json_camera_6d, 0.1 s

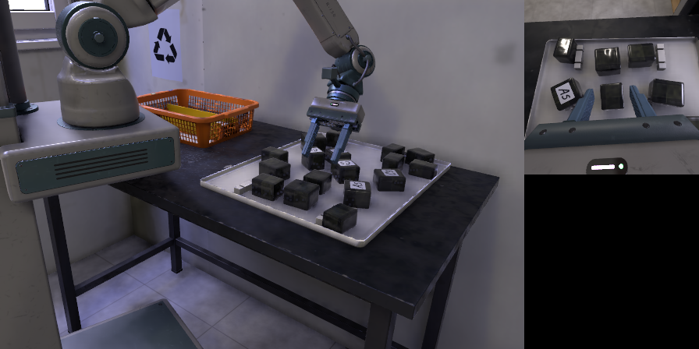R 124 -43 889, -37 90 -21, -84 -23 50, 57. Base. Camera 379, 3 -92 -38
{"arm": {"position": [0.124, -0.043, 0.889], "rotation": [-0.401, -0.361, -0.842, -0.839, -0.225, 0.496], "gripper": 0.057}, "base": [0.000, 0.000, 0.000]}

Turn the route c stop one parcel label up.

{"arm": {"position": [0.125, -0.020, 0.897], "rotation": [-0.400, -0.360, -0.843, -0.839, -0.226, 0.495], "gripper": 0.057}, "base": [0.000, 0.000, 0.000]}
